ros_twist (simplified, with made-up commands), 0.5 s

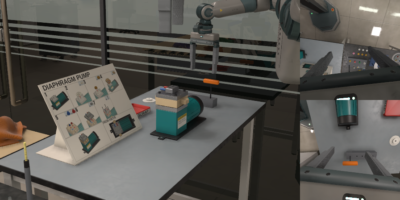R 421 -547 206, 0 0 -100, 88 -48 0, 110. L 377 459 533, 0 0 -100, 0 100 0, 128. Base. Camera 205 1347 640, 23 -93 -30, -97 -24 0

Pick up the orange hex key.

right_twist: {linear: {x: -0.059, y: -0.141, z: -0.064}, angular: {x: 0.01, y: 0.00, z: -1.05}}
right_gripper: {position: 0.110}
left_twist: {linear: {x: 0.000, y: -0.001, z: 0.000}, angular: {x: 0.00, y: 0.00, z: 0.00}}
left_gripper: {position: 0.128}
cmd_vel: {linear: {x: 0.000, y: 0.000}, angular: {z: 0.000}}
